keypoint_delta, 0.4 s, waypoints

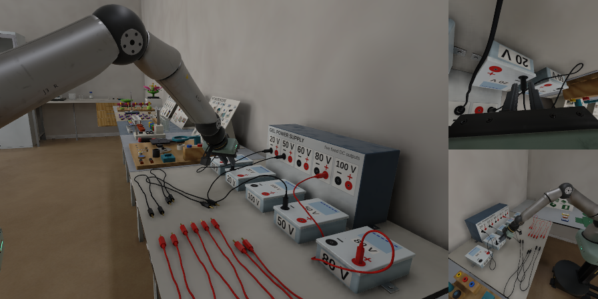R 26 285 924, 32 72 62, -91 4 42, 19. Base. Camera 375, 1 25 97, 100 -3 0

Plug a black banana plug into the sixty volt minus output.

R488470490487536453482549434 B500500500
